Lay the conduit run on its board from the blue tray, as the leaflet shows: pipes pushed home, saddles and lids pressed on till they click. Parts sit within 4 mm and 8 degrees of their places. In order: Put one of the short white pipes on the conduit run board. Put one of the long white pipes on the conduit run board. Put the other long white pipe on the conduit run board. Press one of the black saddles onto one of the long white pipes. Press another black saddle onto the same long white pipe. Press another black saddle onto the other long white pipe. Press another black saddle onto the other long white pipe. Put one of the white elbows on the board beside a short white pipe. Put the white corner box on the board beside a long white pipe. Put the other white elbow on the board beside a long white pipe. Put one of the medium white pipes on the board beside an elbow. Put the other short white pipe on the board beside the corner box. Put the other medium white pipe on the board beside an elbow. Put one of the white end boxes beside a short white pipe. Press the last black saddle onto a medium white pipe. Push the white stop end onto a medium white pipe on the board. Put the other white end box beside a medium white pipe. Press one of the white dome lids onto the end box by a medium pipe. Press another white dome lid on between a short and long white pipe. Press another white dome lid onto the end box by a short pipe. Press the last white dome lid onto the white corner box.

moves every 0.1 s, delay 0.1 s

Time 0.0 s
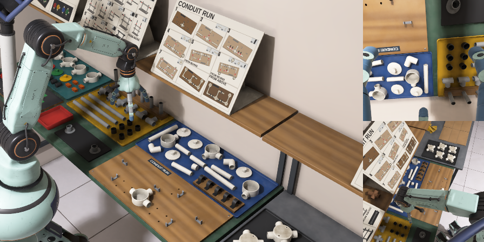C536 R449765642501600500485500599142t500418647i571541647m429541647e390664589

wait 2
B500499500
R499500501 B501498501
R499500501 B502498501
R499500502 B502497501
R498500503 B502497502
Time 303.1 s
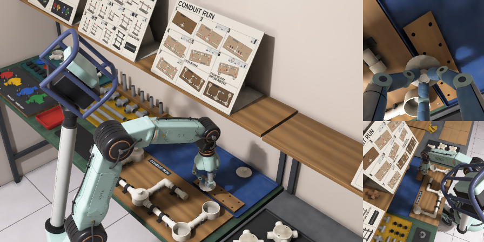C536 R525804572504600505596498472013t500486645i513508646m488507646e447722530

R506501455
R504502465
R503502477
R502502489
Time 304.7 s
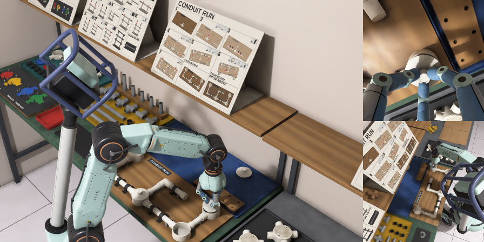C536 R527806549501600503596500472013t500486645i513508646m488507646e445720527

R500505500
R500505500
R500505500
R500505500
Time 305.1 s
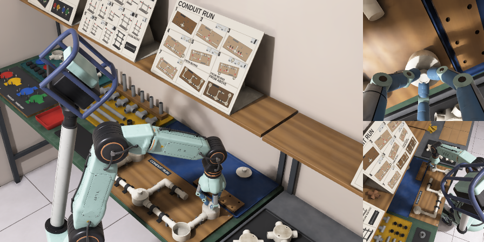C536 R527808549501600503596500472013t500486645i513507646m488507645e445721527

R500506500
R500508500m534479470
R500510500
R500511500
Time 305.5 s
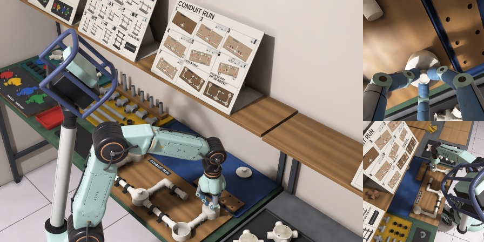C536 R527809549501600503596499472012t500486645i513507645m488507645e445721527

R500511500t500529481i465480469m534480469
hold
R501501500500500500500
hold
R500502500
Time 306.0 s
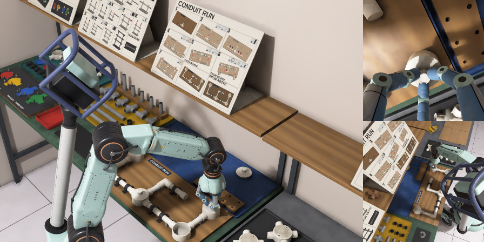C536 R527808549502600503596499472012t500486645i513508645m488507645e445721527

hold
hold
hold
R500500500
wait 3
Rt500520489i475485483m525486483
Rt500505498i493496497m507496497
Rt500498500i501501500m499501500
Rt500497500i503502500m497501500
Rt500494500i505503500m495503500
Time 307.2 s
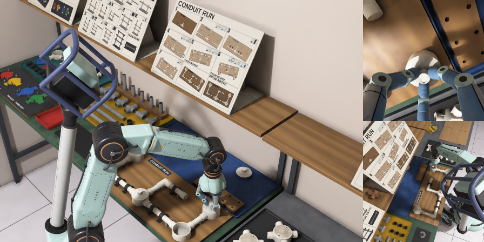C536 R527808549502600503596499472017t500484646i515509646m486508646e445720527

Rt500493500i506503500m494503500
Rm494503500
Rt500497501m497502501
hold
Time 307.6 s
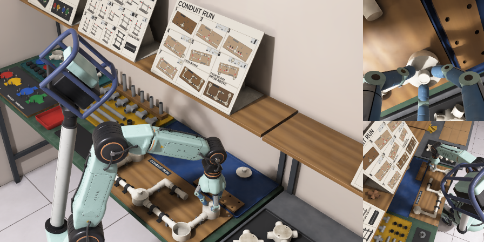C536 R527808549502600503596499472030t500477646i520512646m480512646e445721527

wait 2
R500492501t500502500i499499500m501499500
R501486503500499500500t500503499i497498499m504497498
R506488509502497499500t500507497i492495497m509494496
R512495518503495497500t500502499i498499499m502498499
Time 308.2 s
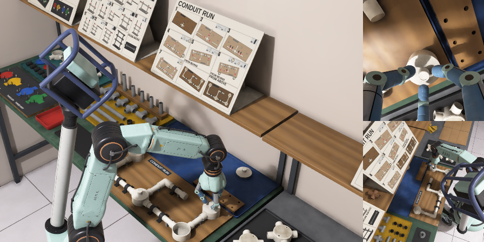C536 R527805549502600503596499472029t500478646i520511646m481511646e444720527

R519500529504492495500t500498501i501501501m498501501
R524504537505490493500
R528505542506488491500
R529505544507488489500
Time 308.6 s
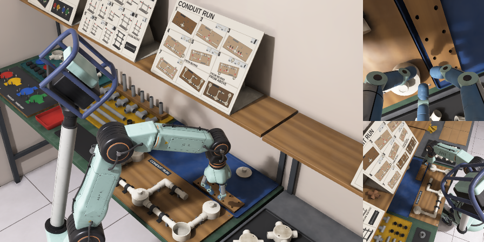C536 R535805561508599509598494483026t500479646i518511646m482510646e449722529

R529505544507488487500
R529506545508488486500
R529506544507489487500
R530505545505489488500
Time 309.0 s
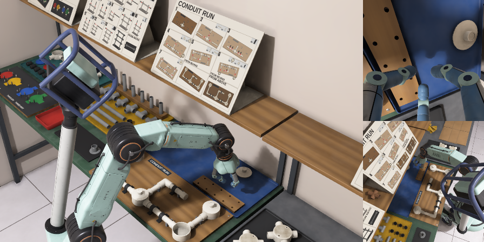C536 R548807581521595521598478499027t500478647i519511646m482510646e457726533

R528505544503489490500
R526504540501490492500
R521503531500492494500
R514503520500495496500
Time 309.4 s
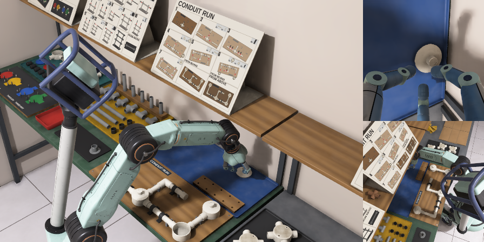C536 R560809600530591529593465514027t500478647i519511646m482510646e466733540

R507501510500497498500
hold
R500500500
hold
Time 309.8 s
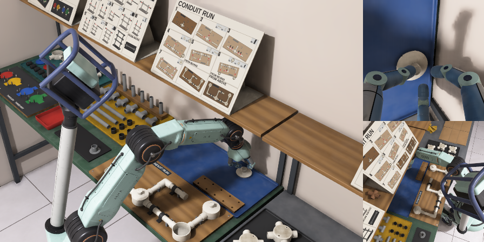C536 R564809605532590530590462519027t500478647i519511646m482510646e470736543

R500501500500500501500
R501501501497500504500
R501502501493500507500
R501502502491500509500
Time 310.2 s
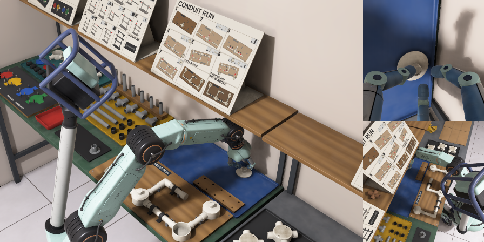C536 R564810605529591528591464519027t500478647i519511646m482510646e471738544

R502502501491501510500
R502503501490500511500
R502504502490500511500
R502506502490500510500
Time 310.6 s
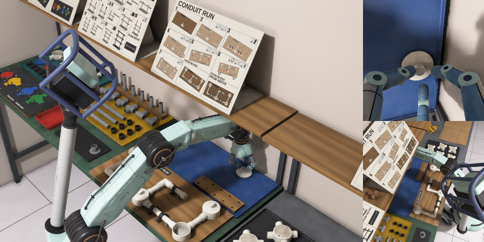C536 R564811605516598515596481523027t500478647i519511646m482510646e479748551

R501508502491500510500
R501512501493500508500
R500515500496500504500
R500510500498500502500
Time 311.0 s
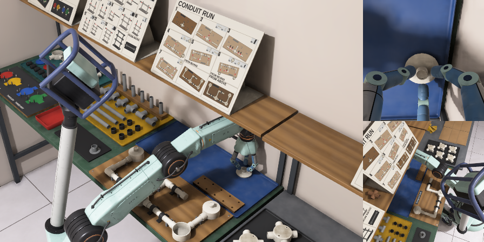C536 R564814606502600502597498524027t500478647i519511646m482510646e490767559

hold
hold
hold
Rt500505500i497498500m503498500
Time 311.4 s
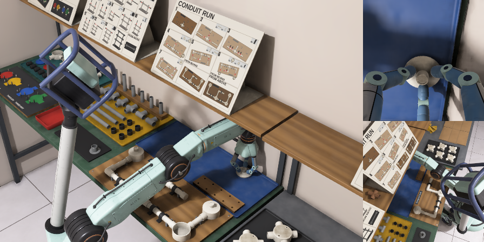C536 R564817606500600501597500524027t500478647i519511646m482510646e491771561

hold
Rt500505500i497498500m503498500
Rt500505500i496498500m504498500
Rt500505500
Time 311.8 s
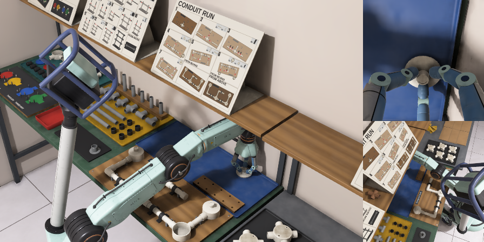C536 R564817606500600501597500524020t500483647i516509646m484509646e491771561

Rt500499500i496498500m499501500
Rt500499499i499499500
Rt500513494i486492492m515491492
Rt500523487i476486482m527484482
Rt500521489i477487484m525485484
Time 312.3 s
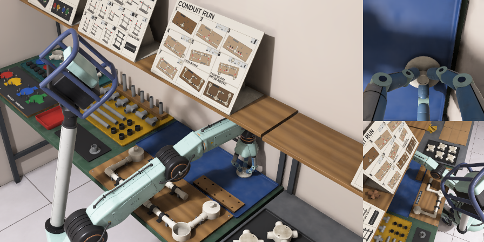C536 R564817606500600501597500524014t500485646i512507646m486509646e491771561

Rt500523487i475485481m527483481
hold
hold
R500497499504500495500t500522487
R499494499509500490500
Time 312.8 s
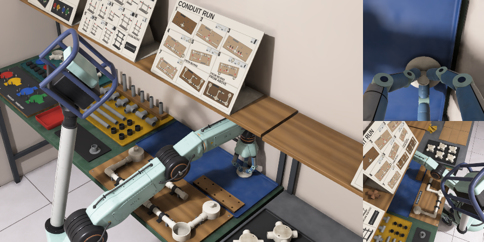C536 R564817606501600501597499524013t500486646i512507645m486509646e491771561

R496490497513500486500t500525485i472483478m530481477
R497489497515501485500t500527482i469482474m533480472
R492488492513502487500t500530480i467480470m536478469
R486489484510503490500
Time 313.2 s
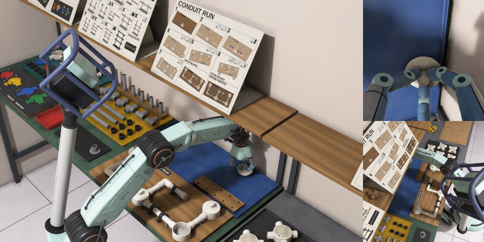C536 R564813605520596520595475521013t500487646i511507645m486509646e478746550

R479490474507504495500
R472490465504506500500
R468490460501507503500
R467490459498507506500
